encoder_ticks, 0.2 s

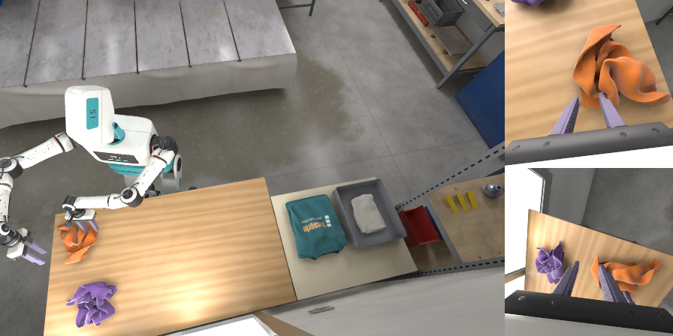R joints 109 39 -107 64 -69 74 86, 638 -265 190, 25 21 -95, -85 -42 -32, 48. L joints 87 -18 -96 66 -106 83 95, 455 -167 41, 26 1 -96, 14 -99 3, 48. Torso joints 318. Base. Camera 740 687 1592, -44 0 -90, -9 99 5
3289,2491,827,2780,1266,2886,3025,48,3034,1843,950,2800,841,2989,3126,48,318,0,0,2048

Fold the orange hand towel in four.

3289,2491,827,2780,1266,2887,3025,48,3029,1862,940,2834,822,2963,3116,48,318,0,0,2048
